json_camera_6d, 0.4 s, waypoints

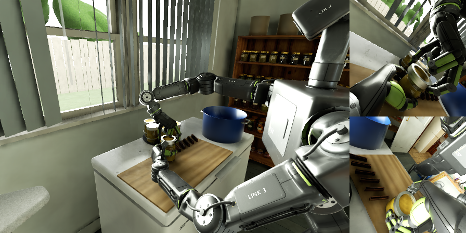R -32 107 899, -4 94 33, 97 12 -21, 65, tips 15 7 125, 24 87 125, 6 87 125, -11 43 56, -22 41 51. L -29 161 917, 56 -5 83, 81 24 -53, 60, tips 16 -9 124, 21 -83 125, 4 -85 125, -12 -85 121, -27 -80 109. Base. Camera 527, 4 -94 -34
{"right": {"position": [-0.032, 0.107, 0.899], "rotation": [0.236, -0.310, 0.921, 0.971, 0.115, -0.210], "gripper": 0.065, "thumb": [0.015, 0.007, 0.125], "index": [0.024, 0.087, 0.125], "middle": [0.006, 0.087, 0.125], "ring": [-0.011, 0.043, 0.056], "little": [-0.022, 0.041, 0.051]}, "left": {"position": [-0.029, 0.161, 0.917], "rotation": [0.167, -0.971, -0.174, 0.814, 0.235, -0.531], "gripper": 0.060, "thumb": [0.016, -0.009, 0.124], "index": [0.021, -0.083, 0.125], "middle": [0.004, -0.085, 0.125], "ring": [-0.012, -0.085, 0.121], "little": [-0.027, -0.080, 0.109]}, "base": [0.000, 0.000, 0.000]}

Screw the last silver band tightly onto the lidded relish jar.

{"right": {"position": [-0.027, 0.111, 0.898], "rotation": [0.236, -0.310, 0.921, 0.971, 0.115, -0.210], "gripper": 0.050, "thumb": [0.017, 0.037, 0.121], "index": [0.023, 0.071, 0.124], "middle": [0.006, 0.072, 0.123], "ring": [-0.011, 0.043, 0.056], "little": [-0.021, 0.041, 0.051]}, "left": {"position": [-0.029, 0.162, 0.917], "rotation": [0.165, -0.971, -0.172, 0.814, 0.233, -0.532], "gripper": 0.045, "thumb": [0.016, -0.047, 0.116], "index": [0.020, -0.064, 0.122], "middle": [0.005, -0.073, 0.123], "ring": [-0.012, -0.079, 0.121], "little": [-0.028, -0.079, 0.109]}, "base": [0.000, 0.000, 0.000]}
